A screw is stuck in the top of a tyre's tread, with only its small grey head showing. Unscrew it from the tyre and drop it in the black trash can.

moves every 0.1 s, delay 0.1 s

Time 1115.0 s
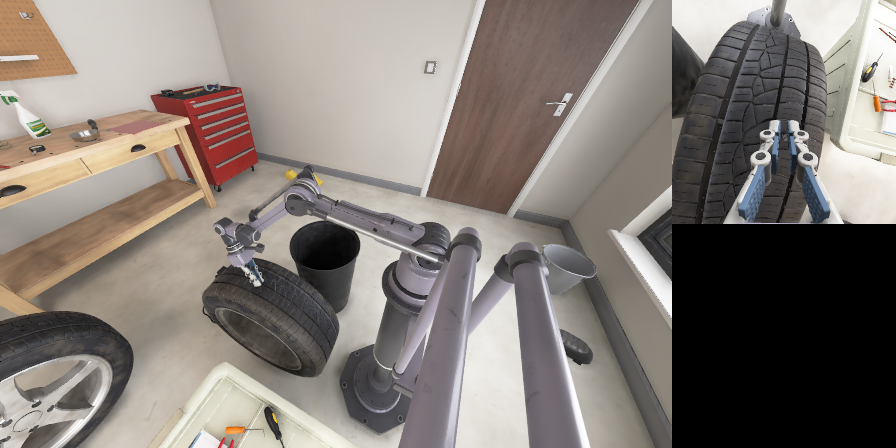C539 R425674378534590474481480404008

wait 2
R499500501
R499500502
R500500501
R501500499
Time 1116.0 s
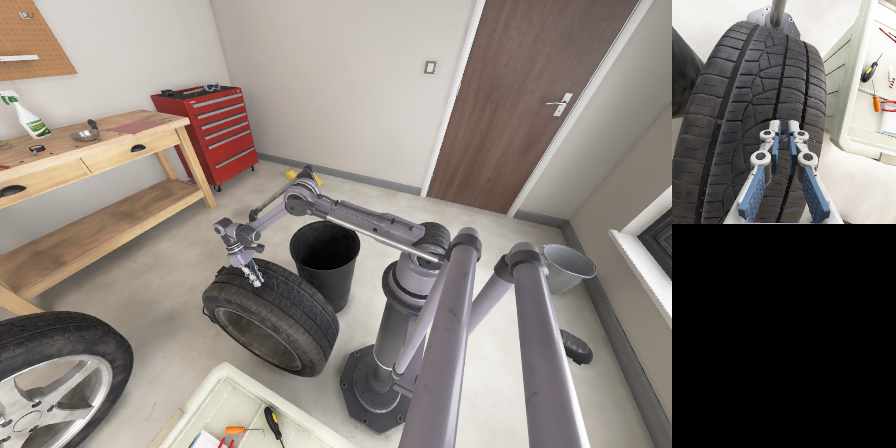C539 R425674378534590474481480404008

R500501500
R500502500
R500502500
R500502500
R499503501
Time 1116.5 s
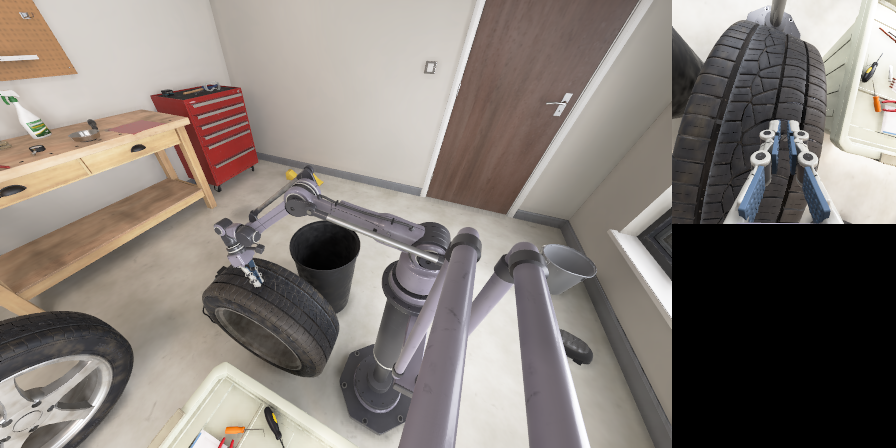C539 R425674377534590474481479404008

R499503502
R499504502
hold
R500504502
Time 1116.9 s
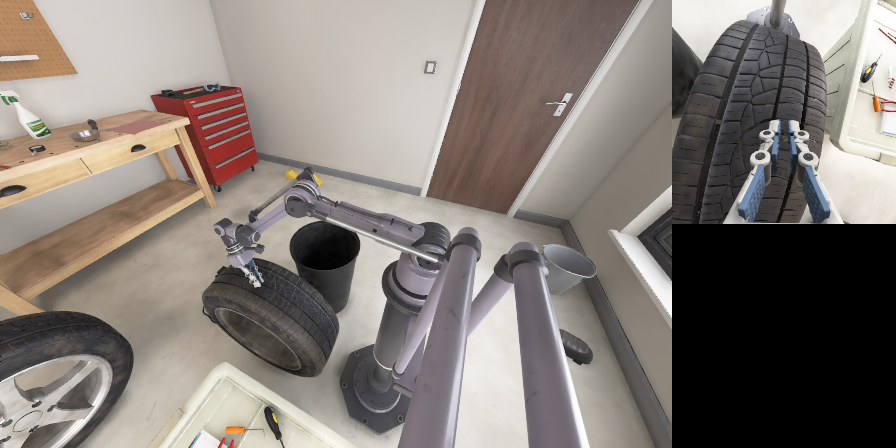C539 R424674378534590474481479404009

hold
R500504502
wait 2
R500499502
R500495501
